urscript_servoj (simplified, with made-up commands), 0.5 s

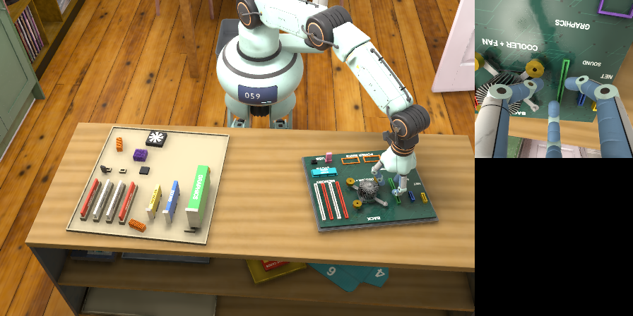R joints -37 64 47 -2 66 -38, 543 420 58, 0 1 -100, 23 97 1, 37, tips 0 -25 146, 23 13 146, -23 14 146. Torso joints 320. Base. Camera 1473 86 1176, -67 -9 -74, -8 100 -4
servoj([-0.6503, 1.1197, 0.8158, -0.0378, 1.1485, -0.6716])
rq_move(189)
set_thumb([0.000, -0.025, 0.146])
set_index([0.023, 0.013, 0.146])
set_middle([-0.023, 0.014, 0.146])
set_torso([0.320])
set_base([0.000, 0.000, 0.0000])

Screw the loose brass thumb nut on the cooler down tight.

servoj([-0.6360, 0.9768, 1.1028, -0.0444, 1.0024, -0.6997])
rq_move(188)
set_thumb([0.000, -0.026, 0.146])
set_middle([-0.024, 0.014, 0.146])
set_base([0.000, 0.000, 0.0002])
